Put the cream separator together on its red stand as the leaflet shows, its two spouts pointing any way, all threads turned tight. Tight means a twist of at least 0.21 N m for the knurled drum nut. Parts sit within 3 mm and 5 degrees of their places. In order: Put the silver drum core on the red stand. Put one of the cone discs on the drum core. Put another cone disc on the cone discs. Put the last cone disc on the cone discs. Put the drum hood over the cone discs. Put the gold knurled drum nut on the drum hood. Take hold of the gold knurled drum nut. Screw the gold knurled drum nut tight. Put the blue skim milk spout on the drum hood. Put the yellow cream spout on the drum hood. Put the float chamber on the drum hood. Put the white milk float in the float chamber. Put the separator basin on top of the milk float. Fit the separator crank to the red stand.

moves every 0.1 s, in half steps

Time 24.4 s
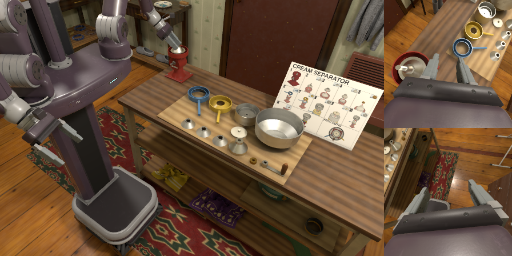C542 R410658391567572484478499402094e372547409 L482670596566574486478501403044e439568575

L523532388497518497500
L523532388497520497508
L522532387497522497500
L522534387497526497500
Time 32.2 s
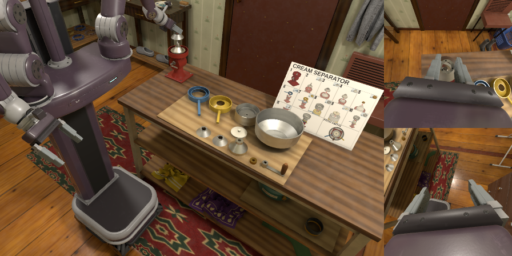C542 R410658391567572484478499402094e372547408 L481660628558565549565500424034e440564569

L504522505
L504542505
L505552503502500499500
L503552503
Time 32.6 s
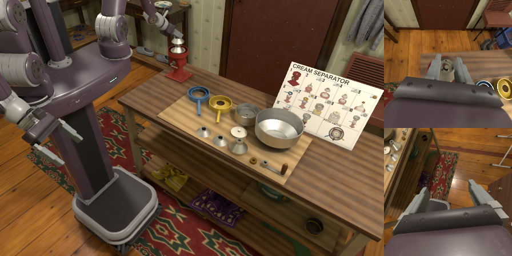C542 R410658391567572484478499402094e372547408 L481668629558564550565500424034e441569572

L501544502
L501536502
L503528503
L501526502
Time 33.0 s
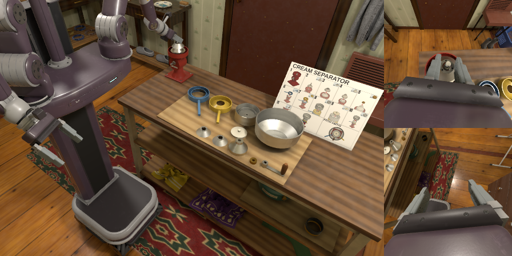C542 R410658391567572484478499402094e372547408 L481674629559564550565500424034e442575575

L501522502
L501522502
L503522503
L503522503
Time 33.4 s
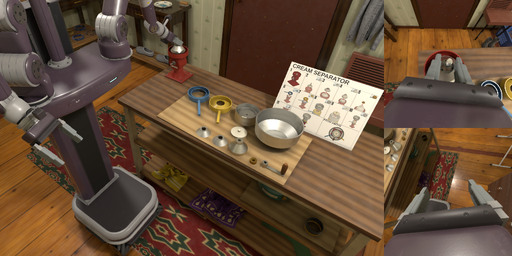C542 R410658391567572484478499402094e372547408 L481678629558564550565500424034e442579576

L503516500
hold
hold
L503506503498500501518
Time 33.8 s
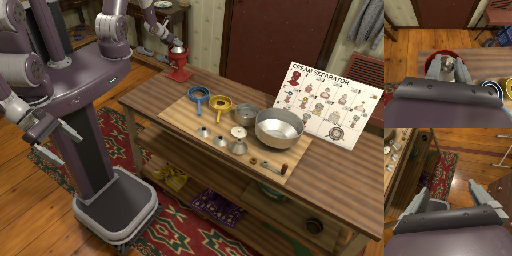C542 R410658391567572484478499402094e372547408 L481679629559564550565500424034e442580576

hold
hold
hold
hold
hold
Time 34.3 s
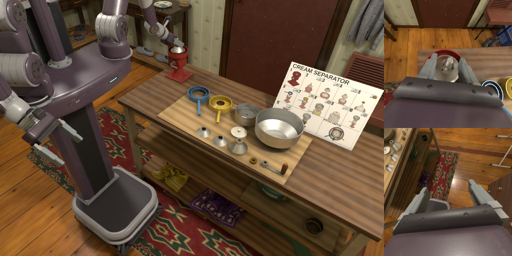C542 R410658391567572484478499402094e372547408 L481679629558564550565500424052e442580576

L491486492
L479470478
L475460461500502500500
L482464442500506500500
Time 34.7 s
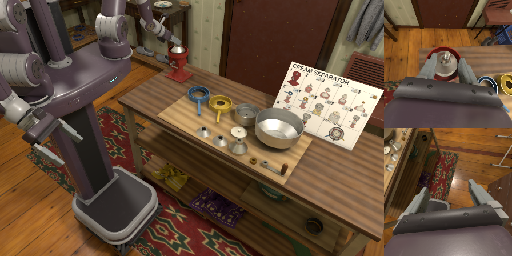C542 R410658391567572484478499402094e372547408 L477672623559564550565500424052e440573573

L510492423500516500500
L540524408500526500500
L557542404500532500500
L559544403500534500500
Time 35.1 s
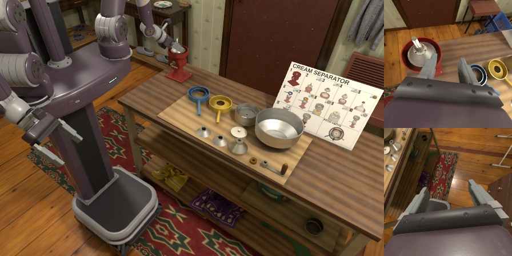C542 R410658391567572484478499402094e372547408 L485676604567564539550501413052e442572569

L558542401500536500500
L556542397500538500500
L554542396498538501500
L551542396498538501500e532526473
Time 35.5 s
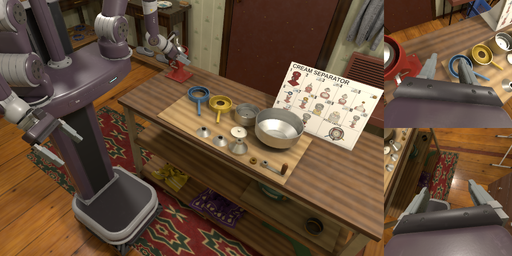C542 R410658391567572484478499402094e372547408 L496684582574564520526501403052e451578567

L547540394499540498500
L541540391499542498500
L535536394500540500500
L533536393498540501500
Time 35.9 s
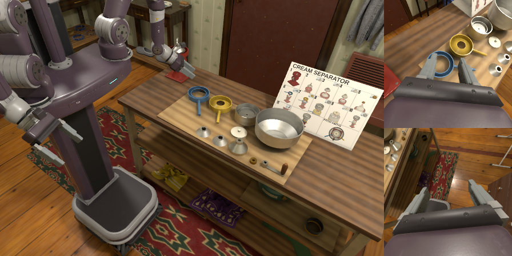C542 R410658391567573484478499402094e372547409 L504691560577564499498501400052e459585562

L527536393498542501500
L523534394500542500500
L518532395499540498500
L514530396499540498500
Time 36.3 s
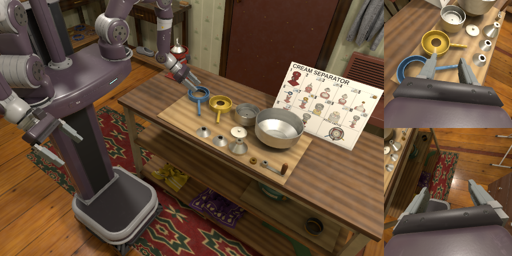C542 R410658391567573484478499402094e372547409 L509697538573564477470501405052e468592556

L511530399498540501500
L509530400498540501500
L512534400498542501500
L512538400500542500500
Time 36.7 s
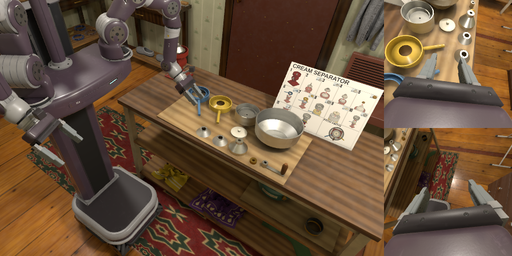C542 R410658391567573484478499402094e372547409 L511703517563565457444500417052e477597547

L513548402499540498500
L515556406499538498500
L516554426498530501500
Re493504482 L511544448500522500500e496534446
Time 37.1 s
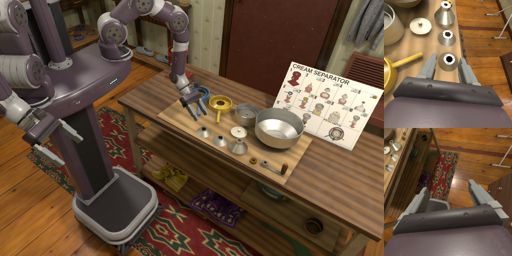C542 R410658391567573484478499402094e372547409 L514713499551565443426500433052e486607535

L505528472500512500500
L502512487
hold
hold
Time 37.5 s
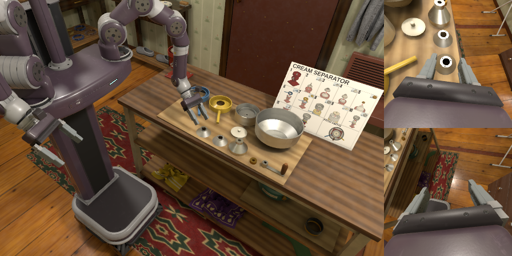C542 R410658391567573484478499402094e372547409 L515716496549565442423500436052e484611531

hold
hold
hold
L506516498
L512526492497502500500
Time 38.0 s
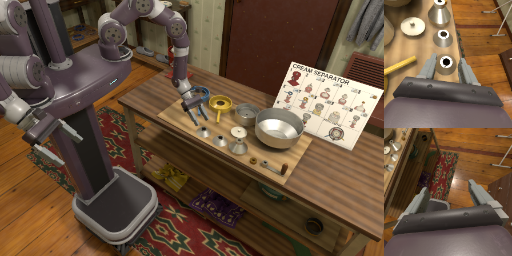C542 R410658391567573484478499402094e372547409 L515717496549565442423500436052e484612531

L514532488
L514532488
L511528491
L509520495
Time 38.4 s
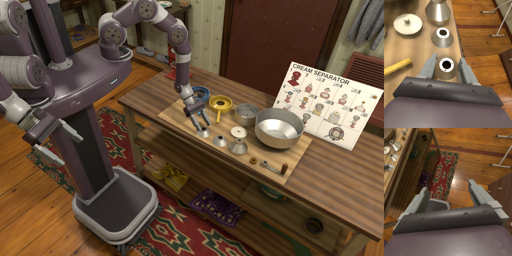C542 R410658391567573484478499402094e372547409 L518723493549564441423500436052e486618528

L506512498
hold
hold
L501502504500500500480
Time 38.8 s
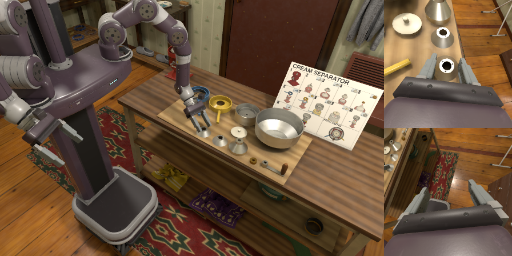C542 R410658391567573484478499402094e372547409 L518724493549564441423500436052e486619528

hold
hold
hold
hold
L501508502500500500497
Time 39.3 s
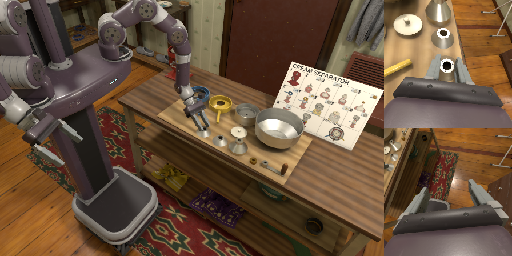C542 R410658391567572484478499402094e372547409 L518723493549564441423500436035e486619528

L501508502500500500497
hold
hold
L500486503501502502500
L499464508503500503500
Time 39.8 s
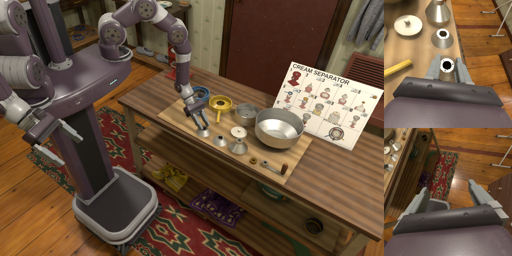C542 R410658391567573484478499402094e372547409 L518722493549564440423500436034e486618528

L496442527501494502500
L489434549500486500500
L484438574500476500500
L481450592500468500500
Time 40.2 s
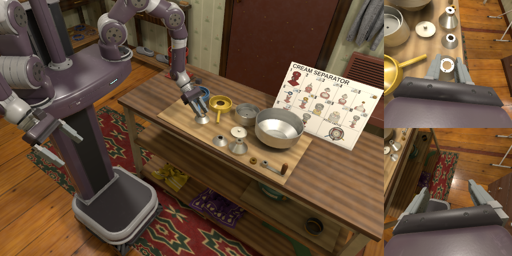C542 R410658391567573484478499402094e372547409 L515707504556565448432500427034e482604534

L481458601500464500500
L480460603500462500500
L481462601498462501500
L479462599498462501500
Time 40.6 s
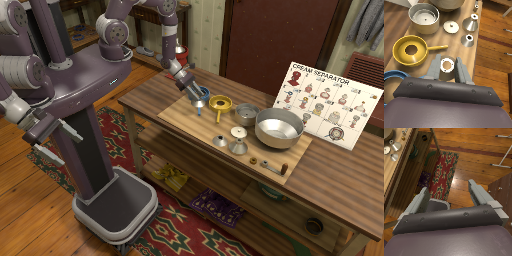C542 R410658391567573484478499402094e372547409 L511698525567565465454500411034e473594545

L478462598500462500500
L479462599500462500500
L479464599500462500500
L478462600500462500500
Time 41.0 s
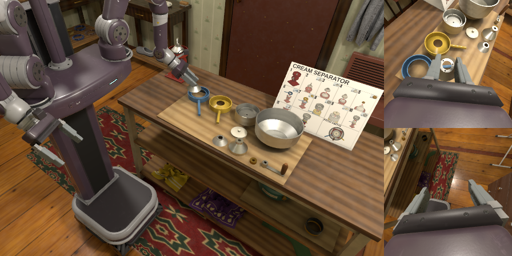C542 R410658391567572484478499402094e372547409 L506690544575565484479500402034e463586552

L476462602500460500500
L476460604500460500500
L476460604500462500500
L475458606500462500500
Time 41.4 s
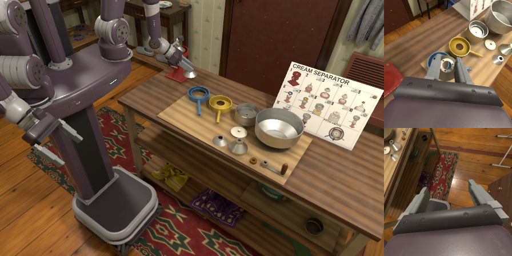C542 R410658391567572484478499402094e372547409 L500681565576564505507500400034e453577556

L474458609501462502500
L473458607501464502500
L472458606500466500500
L472456608500466500500
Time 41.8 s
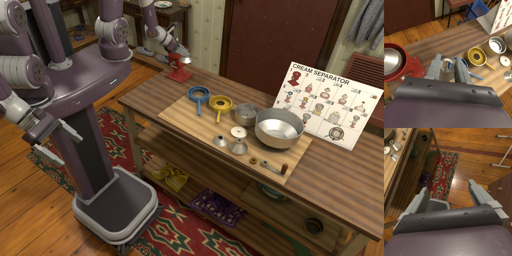C542 R410658391567572484478499402094e372547409 L494671587573565524531500405034e446570558

L473456607500468500500
L473456607500470500500
L472462608500470500500
L470470610501470502500
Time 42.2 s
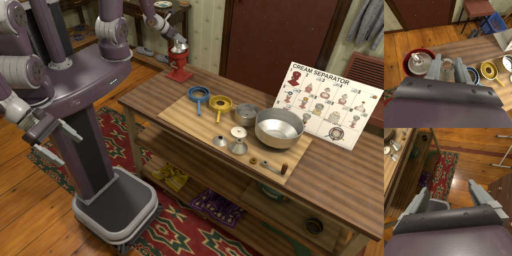C542 R410658391567572484478499402094e372547409 L488663606567565536548499412034e441565560

L472480606501472502500
L472488600500476500500
L477496580500482500500
L486502557501486502500
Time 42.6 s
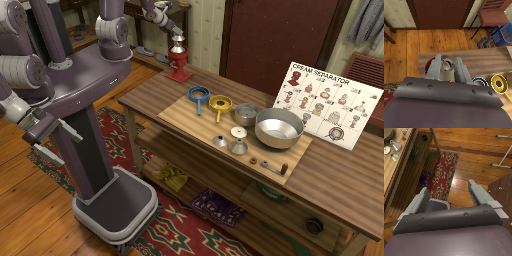C542 R410658391567572484478499402094e372547409 L482660625560565547562499422034e439566565

L493502532
hold
hold
hold
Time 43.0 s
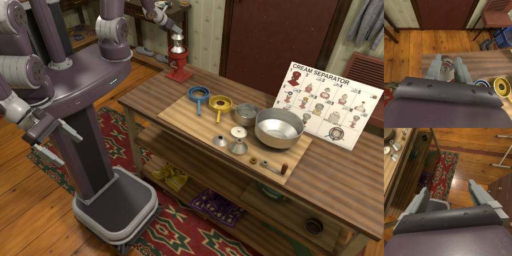C542 R410658391567572484478499402094e372547409 L481660628558565549565500424034e439566566

L503504503
hold
L503512503
L504526502502500499500
L503540500
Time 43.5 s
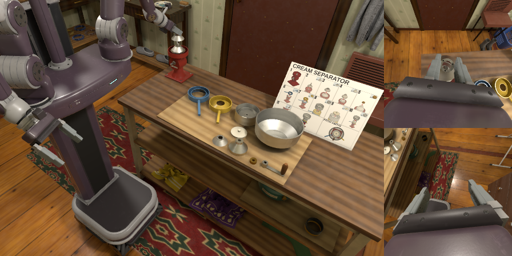C542 R410658391567572484478499402094e372547409 L481663628558564549565500424034e439568566

L503548500
L503548503500498500500
L503542503
L501534502
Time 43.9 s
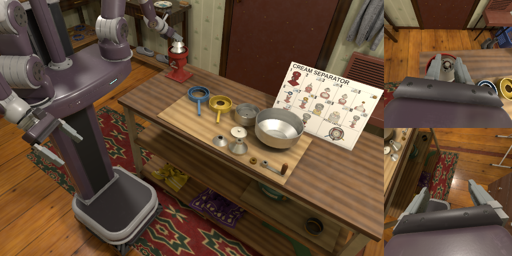C542 R410658391567572484478499402094e372547409 L481672628558564550565500424034e440575569

L501526502
L501522502
L503520503
L503522503
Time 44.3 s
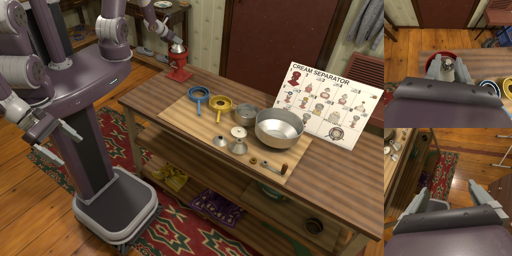C542 R410658391567572484478499402094e372547409 L481676628558564550565500424034e441579571

L501522502
L501518502
hold
hold
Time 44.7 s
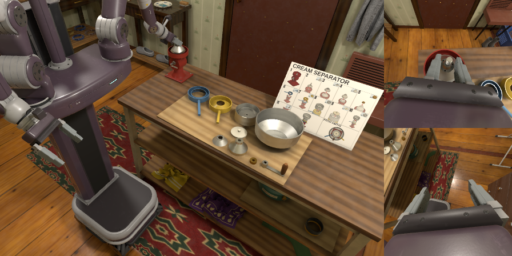C542 R410658391567572484478499402094e372547409 L481678628558564550565500424034e441581571

hold
hold
L503506503500500500518
hold
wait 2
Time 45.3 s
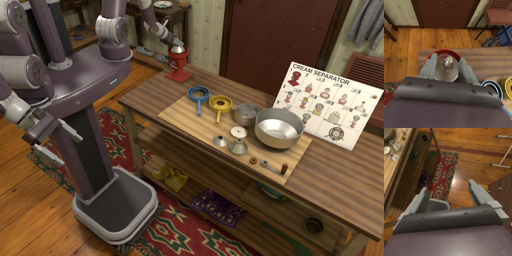C542 R410658391567572484478499402094e372547409 L481679628558564550565500424052e441581572

hold
hold
L491486492
L479468478
L475456461500502500500
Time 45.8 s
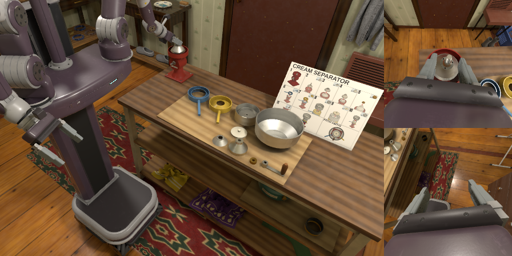C542 R410658391567572484478499402094e372547409 L478675626558564550565500424052e439577569

L480460443498504501500e476438460
L505488422498512501500e493456464
L533516406500520500500
L549534398500524500500
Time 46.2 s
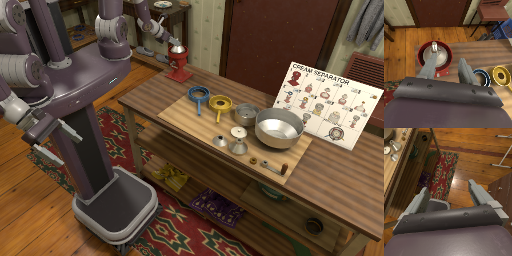C542 R409658391567572484478499403094e372547408 L479671610562564546559500420052e439570563

L552536398500526500500
L551536396499528498500
L550534395499530498500
Re491504484 L550534395499532498500e519518458
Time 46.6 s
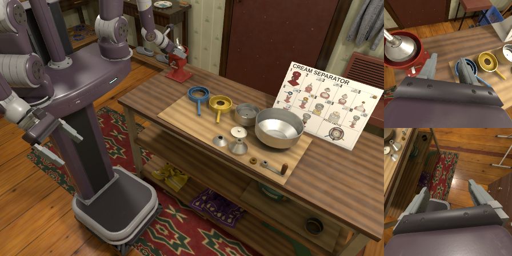C542 R410658391567572484478499402094e372547408 L489677588569564533543500410052e445574559

L550534395499534498500
L548534393499534498500
L548534393499536498500
L548536393499538498500
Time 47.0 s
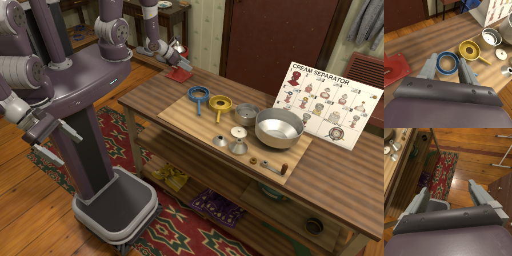C542 R410658391567573484478499402094e372547408 L499684566575564516520500402052e452580553

L548534393499538498500
L548534390499538498500
L546532390499540498500
L544532391499540498500
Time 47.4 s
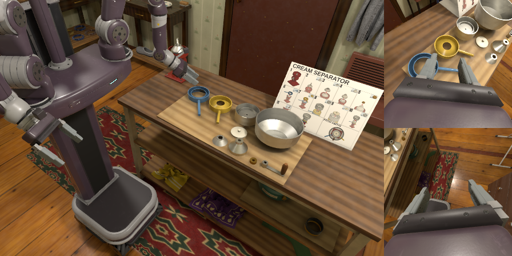C542 R410658391567572484478499402094e372547408 L509690544577563495494500400052e463586546

L544534391499538498500
L544534391499536498500
L543532393499536498500
L543532393499536498500
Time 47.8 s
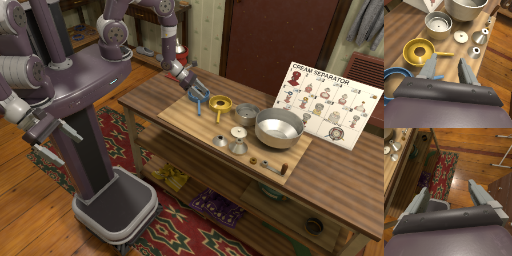C542 R410658391567573484478499402094e372547408 L518697521574563475468500405052e473593535

L543532393499534498500
L541536394499532498500
L541540397499530498500
L538548402497528500500
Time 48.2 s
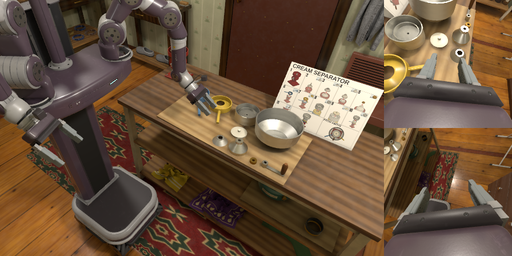C542 R410658391567573484478499402094e372547408 L527704499567562459448500415052e481601523

L534554410497524500500
L527554430499518498500
L521544451499514498500
L511526472
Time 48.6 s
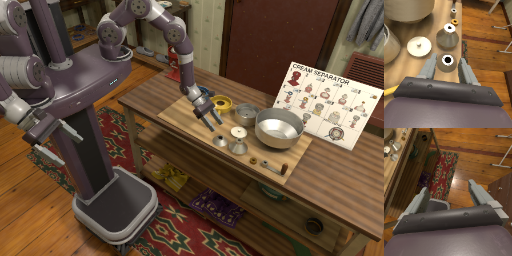C542 R410658391567573484478499402094e372547408 L533714484560562450436500423052e486612514

L504512489
Re492506481 L502504499500500500500e476500487
hold
hold
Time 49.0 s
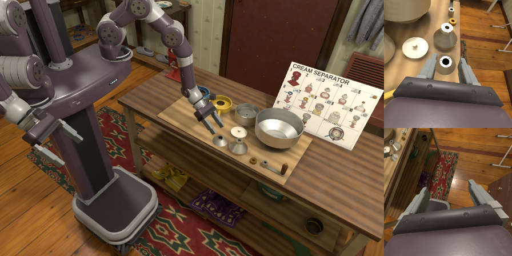C542 R410658391567573484478499402094e372547407 L534716482560562449435500424052e483614513

hold
hold
L509514498
L515526493
L518534490
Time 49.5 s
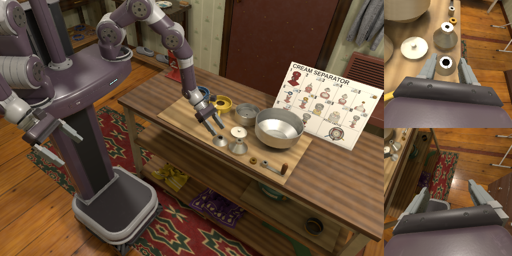C542 R410658391567573484478499402094e372547408 L535718481560562449435500424052e484617512

L518532490499500498500
L513528494
L510522497
hold
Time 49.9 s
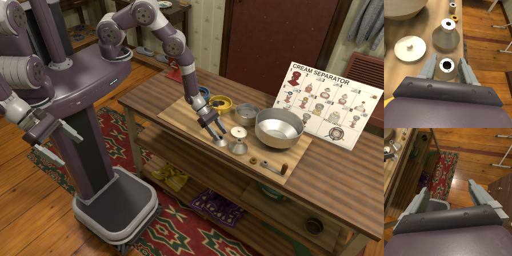C542 R410658391567573484478499402094e372547408 L538723479560561449435500424052e485623511

L501506502
hold
L500502503500500500480
hold
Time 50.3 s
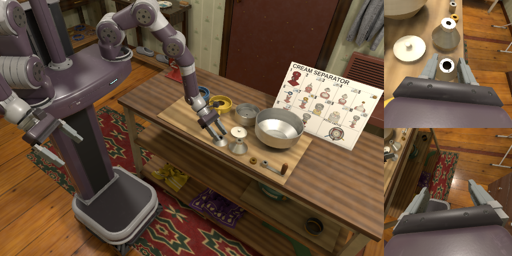C542 R410658391567573484478499402094e372547408 L538724479560561449435500424037e485623511

hold
L500508503
hold
L501506502501500502497
hold
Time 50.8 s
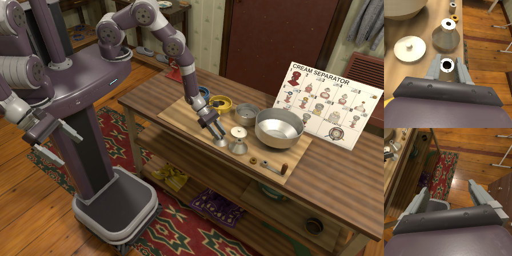C542 R410658391567573484478499402094e372547408 L538723479560561449435500424034e485623511

hold
L501484504
Re492506491 L498460510
L492440528499496498500
